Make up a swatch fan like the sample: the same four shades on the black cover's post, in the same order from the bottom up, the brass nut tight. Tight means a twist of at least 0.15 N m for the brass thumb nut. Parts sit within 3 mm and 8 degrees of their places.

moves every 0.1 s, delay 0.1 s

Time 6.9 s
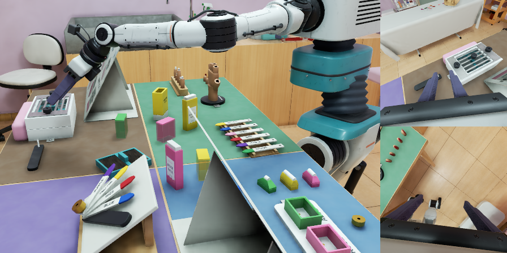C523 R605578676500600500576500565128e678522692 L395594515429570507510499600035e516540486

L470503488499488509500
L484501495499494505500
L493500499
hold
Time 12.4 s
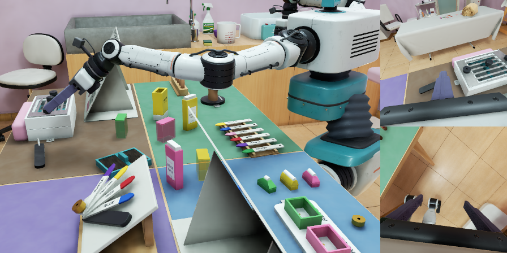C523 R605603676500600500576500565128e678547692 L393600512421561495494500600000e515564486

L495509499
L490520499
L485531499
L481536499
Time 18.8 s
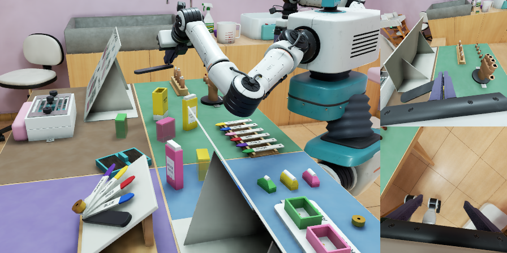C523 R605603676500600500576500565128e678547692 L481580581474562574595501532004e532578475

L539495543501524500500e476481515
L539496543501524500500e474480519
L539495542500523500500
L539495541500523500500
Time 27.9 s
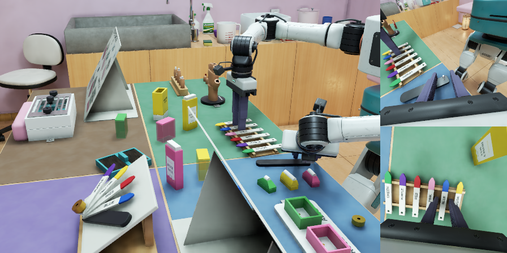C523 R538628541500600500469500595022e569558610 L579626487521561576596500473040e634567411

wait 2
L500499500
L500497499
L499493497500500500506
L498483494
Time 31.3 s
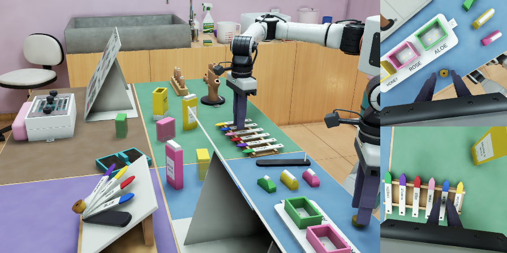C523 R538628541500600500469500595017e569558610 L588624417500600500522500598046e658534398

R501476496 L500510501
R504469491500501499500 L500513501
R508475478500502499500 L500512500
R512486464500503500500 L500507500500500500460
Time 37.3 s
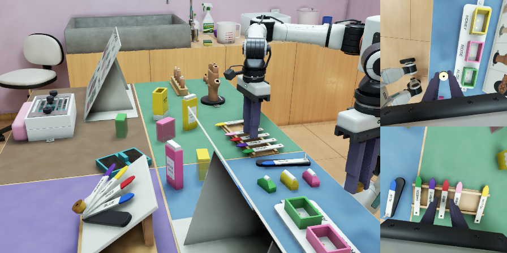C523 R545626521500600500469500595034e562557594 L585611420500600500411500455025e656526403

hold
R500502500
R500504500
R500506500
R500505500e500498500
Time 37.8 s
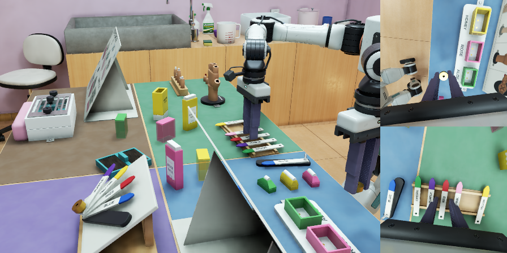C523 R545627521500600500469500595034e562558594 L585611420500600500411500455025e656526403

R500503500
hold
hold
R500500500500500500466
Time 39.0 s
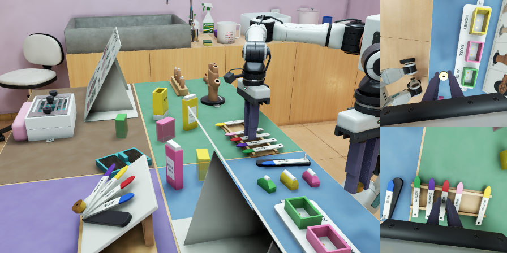C523 R545628521500600500469500595017e562557594 L585611420500600500411500455025e656526403

R501486499
R502475496
R504468489500502500500
R509475476500504500500
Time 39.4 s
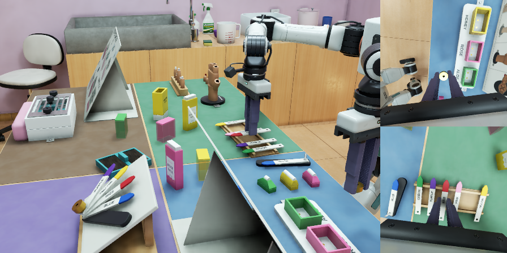C523 R545622520500600500469500595017e562556594 L585611420500600500411500455025e657527403

R514487462500507500500
R518496452500508500500
R519499448500509500500
R519502449500509500500e499494452
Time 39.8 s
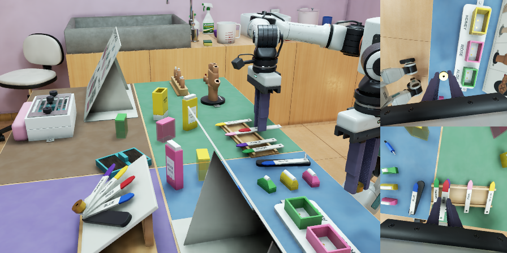C523 R551615505500600500478500598017e559552580 L585611420500600500411500455025e657527403

R518504452499508500500e502495456
R514509463499506501500e502504468
R509515476499504500500e502507478
R504514489499502500500e501505490
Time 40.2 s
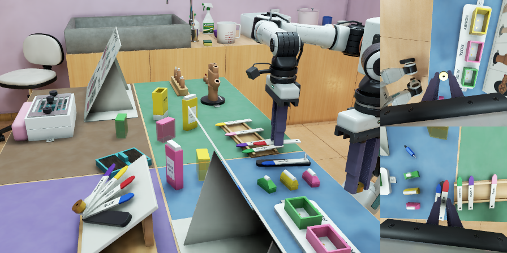C523 R558617485500600501490499599017e559552560 L585611420500600500411500455025e657527403

R501508497e500503498
R500503500e499504502
Re499503501
hold
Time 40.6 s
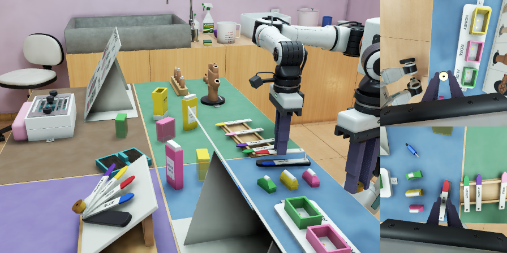C523 R559621482500600500492500600017e559554557 L585611420500600500411500455025e657527403

hold
R503501500
R507501501
R510501501
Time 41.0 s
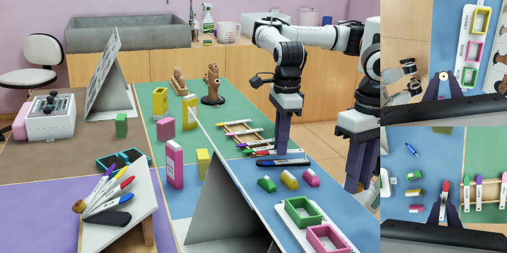C523 R560621482500600500491500600017e559554558 L585611420500600500411500455025e656527403

R510502501
R507502501
R503503500
R501504500
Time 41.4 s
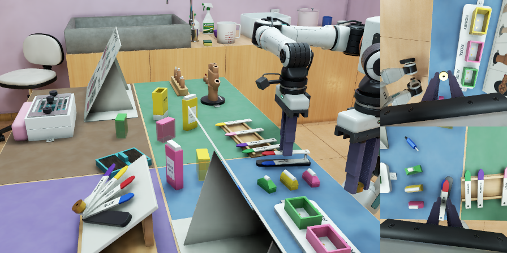C523 R564622483500600500491500600017e559554558 L585611420500600500411500455025e657526403

R500506500
R500509500
R500511500
R500509500
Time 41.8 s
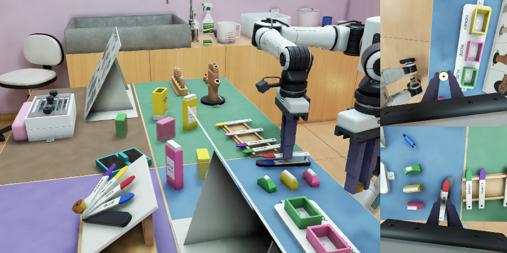C523 R564625483500600500491500600017e559555558 L585611420500600500411500455025e657526403

R500506500
R500504500
hold
hold
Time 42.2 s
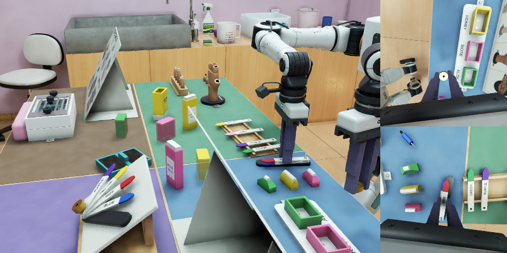C523 R564628483500600500491500600017e559557558 L585611420500600500411500455025e657526403

hold
R500500500500500500517
hold
hold
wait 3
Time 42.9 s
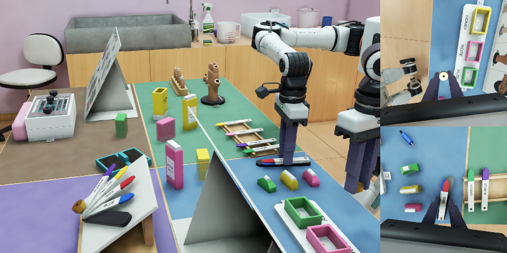C523 R564628483500600500491500600034e559557558 L585611420500600500411500455025e657526403

R500496500
R500490500
R499480503
R496470509
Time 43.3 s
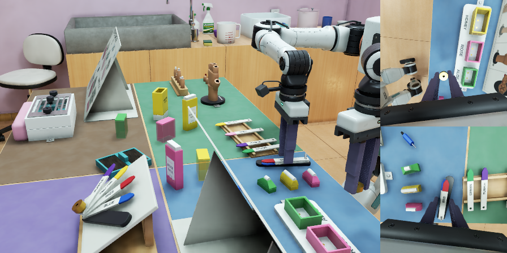C523 R564626483500600500491500600034e559556558 L585611420500600500411500455025e656526403

R491471520500498500500
R485483535500496500500
R480494547500495500500
R478498553500495500500
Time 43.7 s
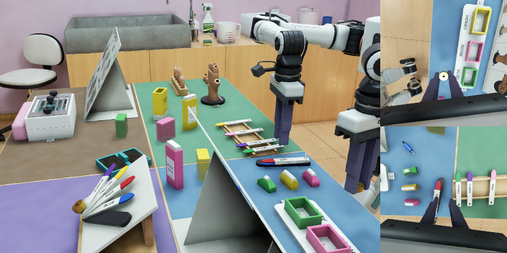C523 R560615492500600500488500599034e558552567 L585611420500600500411500455025e657527403

R477500555501495500500e506501551
R477500555501495499500e510500550
R477500555501495499500
R476500555501494500500
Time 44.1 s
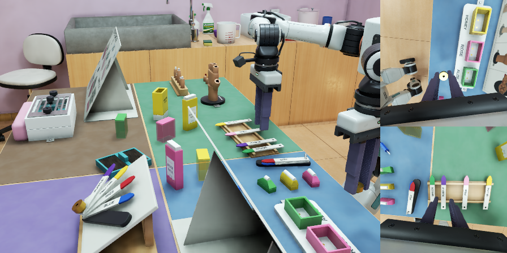C523 R550615515500600499481501598034e561552590 L585611420500600500411500455025e657527403

R476500555501494500500
R477500554501495500500
R480504548501496500500
R484511538500496500500
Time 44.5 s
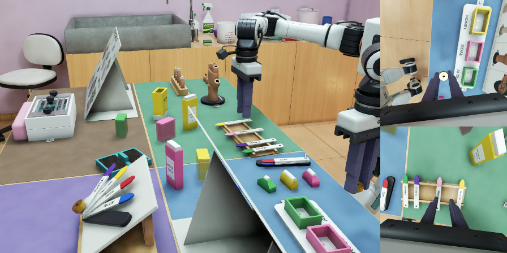C523 R540615539500600500472500596034e568555609 L585611420500600500411500455025e657527403

R490517524
R495522511501499501500
R498520503
R500513501
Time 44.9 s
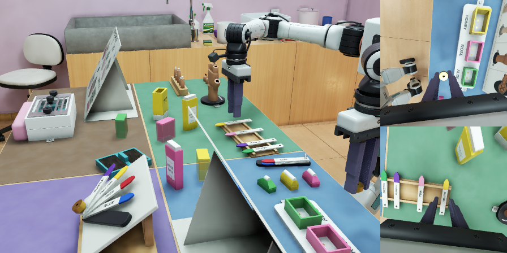C523 R535622551500600500469501595034e573559616 L585611420500600500411500455025e657527403

R500507500
hold
hold
hold
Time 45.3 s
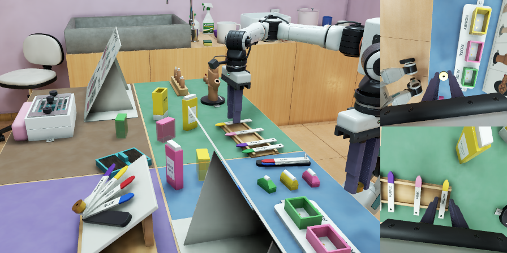C523 R535625551500600500469500595034e573560616 L585611420500600500411500455025e657527403

R500502500
R500504500
R501506500e500499500
R501506500e500499500
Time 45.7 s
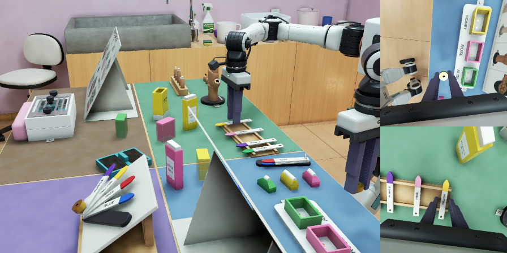C523 R535627551500600500469500595034e573560616 L585611420500600500411500455025e657527403

Re500500500
hold
hold
R500500500500500500466
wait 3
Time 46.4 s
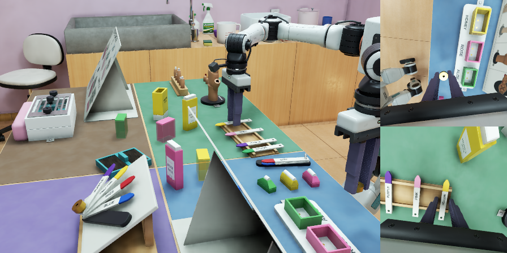C523 R535628551500600500469500595034e573560616 L585611420500600500411500455025e657527403

hold
hold
hold
hold
R500493500
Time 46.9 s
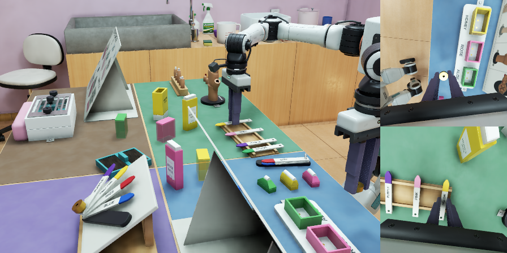C523 R535628551500600500469500595017e573560616 L585611420500600500411500455025e657527403

R500485499
R502474495500501500500
R504468487500502500500
R510476472500504499500
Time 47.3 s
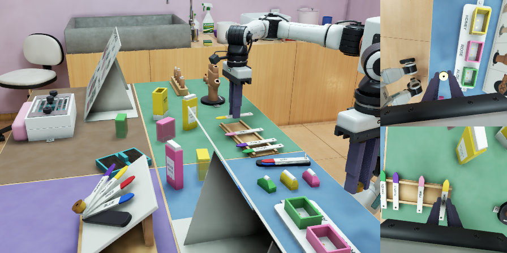C523 R536620549499600500470500595017e572558615 L585611420500600500411500455025e657527403

R515488458500506499500e484489472
R519496449500507500500
R520499445500507500500
R521500444500507500500
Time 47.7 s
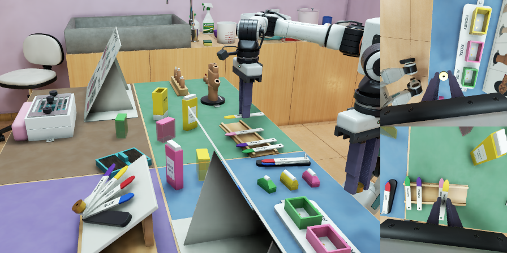C523 R542614530500600501478499598017e566554604 L585611420500600500411500455025e657527403

R521501444499507500500
R521500444499508500500
R521500445499508500500
R520501445499507500500e497493451
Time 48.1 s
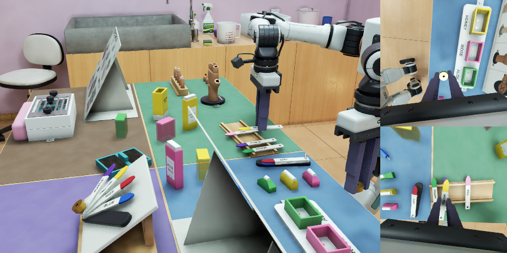C523 R552615506500600501490499599017e559553583 L585611420500600500411500455025e657527403

R519503448499507500500e500495452
R514509460499505500500
R509515473499503500500
R504514487
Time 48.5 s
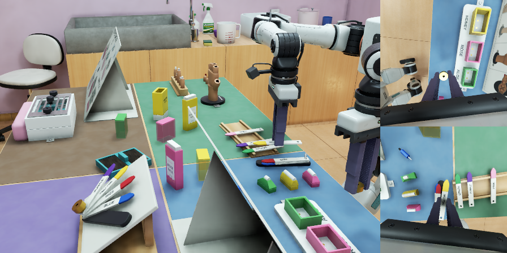C523 R559618486501600501499499600017e559551562 L585611420500600500411500455025e657527403

R502509496499501501500
hold
R499501501500500500500
hold
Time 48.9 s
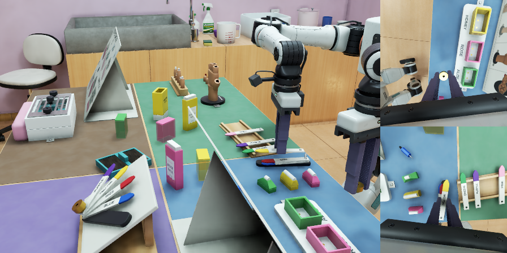C523 R560621484500600500500500600017e559553559 L585611420500600500411500455025e657527403

R500500500
hold
R503500500
R506501500
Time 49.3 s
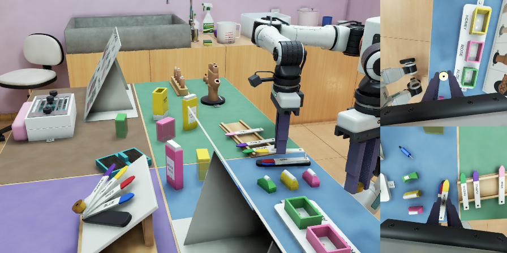C523 R560621484500600500500500600017e559554559 L585611420500600500411500455025e657527403

R509501500
R510502500
R507502500
R503502500
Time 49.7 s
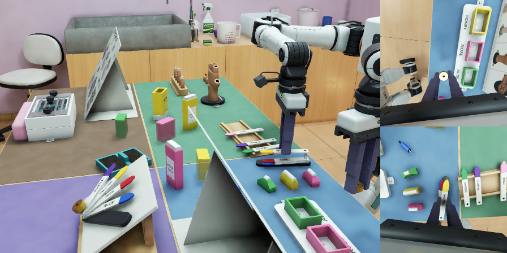C523 R563622484500600500500500600017e559554559 L585611420500600500411500455025e657527403

R501503500
R500505500
R500508500
R500509500
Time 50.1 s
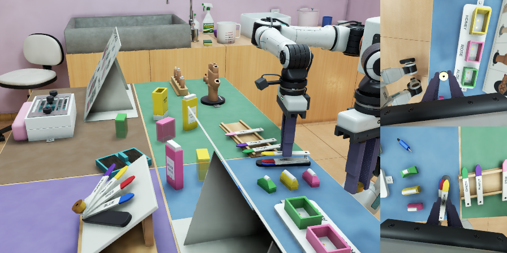C523 R564623484500600500500500600017e559554559 L585611420500600500411500455025e657527403

R500508500
R500506500
hold
hold
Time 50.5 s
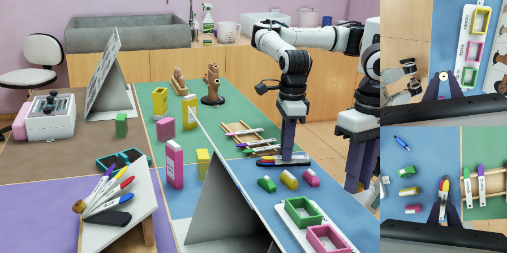C523 R564626484500600500500500600017e559556559 L585611420500600500411500455025e657527403

R500500500
hold
R500500500500500500517
hold
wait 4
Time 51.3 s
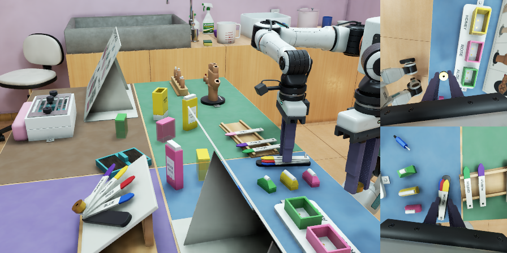C523 R564627484500600500500500600034e559556559 L585611420500600500411500455025e657527403

R500499500
R500494500
R499487501
R497477506500498500500
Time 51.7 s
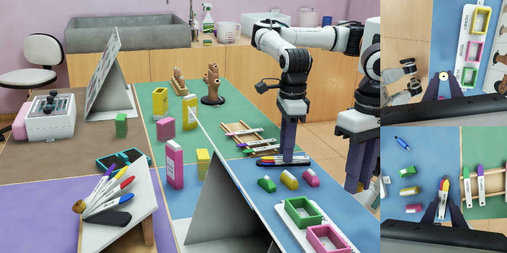C523 R564625484500600500500500600034e559556559 L585611420500600500411500455025e657527403

R493471512500496500500
R486478525500492500500
R479490537500487500500
R474498544500485500500
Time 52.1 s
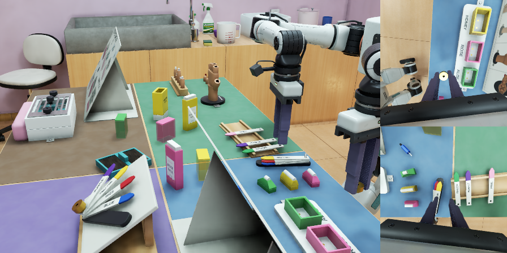C523 R559615492500600500491500600034e559551565 L585611420500600500411500455025e657527403

R474502544500485500500
R480509536501488499500
R486515525501492500500
R493521512501496500500e501507509
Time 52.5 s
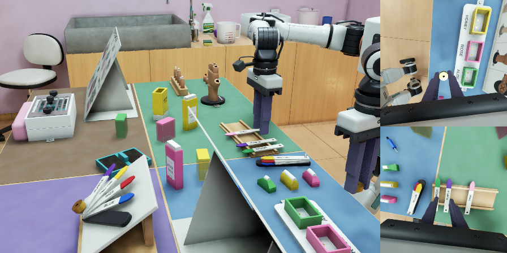C523 R549617509500600499471501596034e559554583 L585611420500600500411500455025e657527403

R498521504e500506502
R499515501e500503501
R499509500e500502501
Re500502501
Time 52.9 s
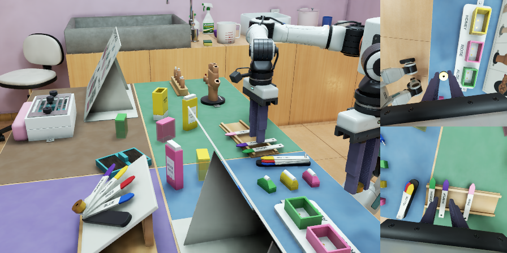C523 R548625511500600500469500595034e559557585 L585611420500600500411500455025e657527403

hold
hold
R501500500
hold
R500502500
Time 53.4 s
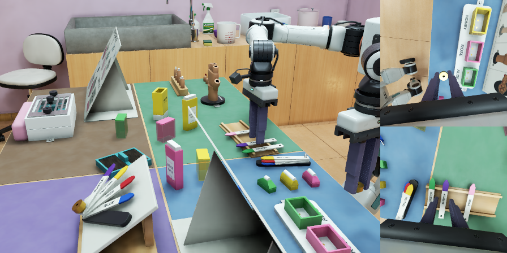C523 R548625511500600500469500595034e559557585 L585611420500600500411500455025e657527403

R500505500
R500506500
R500505500
R500503500
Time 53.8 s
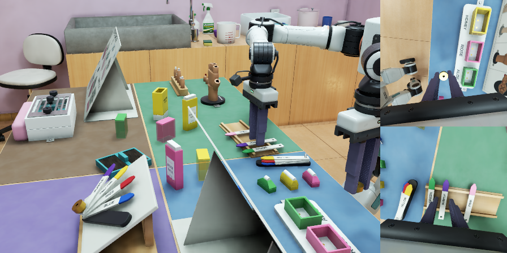C523 R548627511500600500469500595034e559558585 L585611420500600500411500455025e657527403

hold
hold
R500500500500499500466
hold
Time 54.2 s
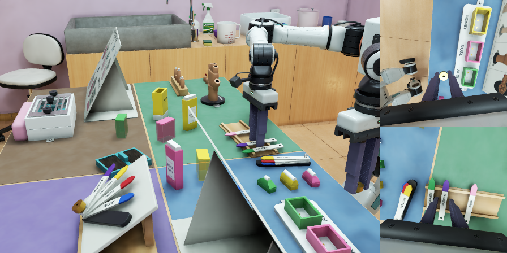C523 R548628511500600500469500595034e559558585 L585611420500600500411500455025e657527403

hold
hold
hold
hold
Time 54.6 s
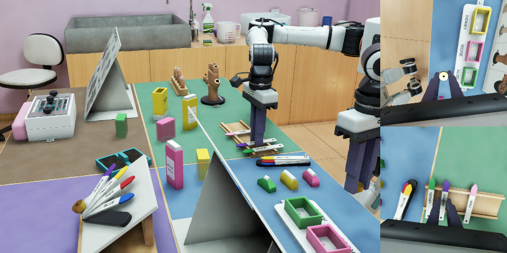C523 R548628511500600500468500595017e559558585 L585611420500600500411500455025e657527403

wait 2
R500494500
R500487500500501500500
R502476496500502500500
R505469490500505500500
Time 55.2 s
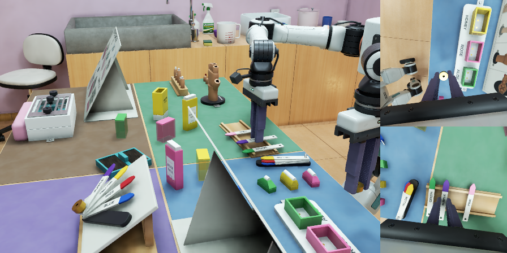C523 R548624511500600500469500595017e559557585 L585611420500600500411500455025e657527403

R510475478500511500500
R516487466500516500500
R519496457500520500500
R520502456500521500500
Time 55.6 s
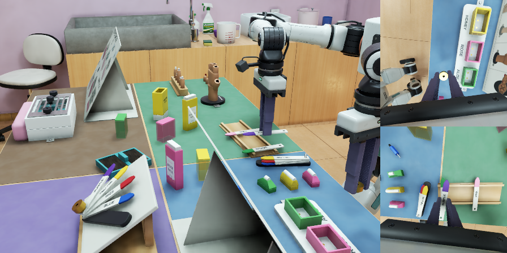C523 R554615500500600500487500599017e559553577 L585611420500600500411500455025e657527403

R516509465500516500500e501500467
R510515478499511500500e501503481
R505513489e501502491
R502509497e500503498
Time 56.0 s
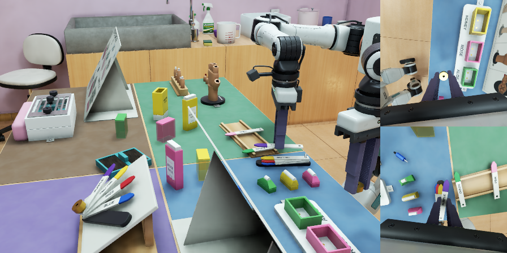C523 R560619486500600501510499600017e559552562 L585611420500600500411500455025e657527403

Re500501500
hold
hold
hold
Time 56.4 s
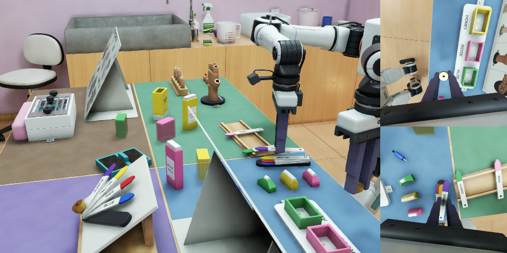C523 R560621486500600500509500600017e559553561 L585611420500600500411500455025e657527403

R503501500500501501500
R507502499
R510502499500500500500
R510502499
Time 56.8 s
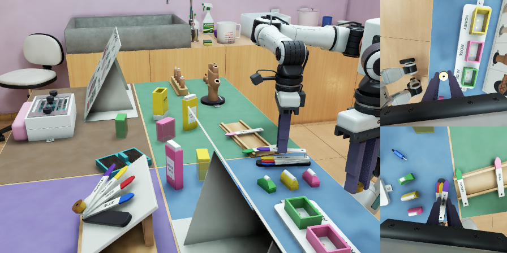C523 R562621486499600500510500599017e559553561 L585611420500600500411500455025e657527403

R506502499
R502503499
R500506500
R500507500
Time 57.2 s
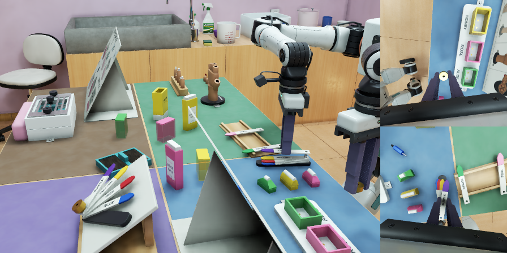C523 R564622485500600500510500599017e559553560 L585611420500600500411500455025e657527403

R500507500
R500506500
R500504500
hold
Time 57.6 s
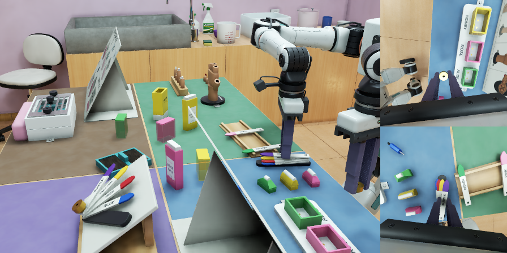C523 R564625485500600500510500599017e559555560 L585611420500600500411500455025e657527403

hold
R500500500500500500517
hold
hold
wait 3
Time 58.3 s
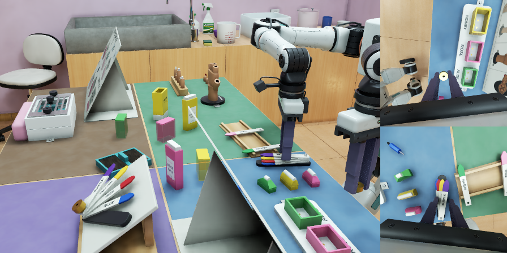C523 R564626485500600500510500600034e559555560 L585611420500600500411500455025e657527403

L500500501
L500500504
L499500510500502500500
L497500523500504500500
R500499500 L496500537500506500500
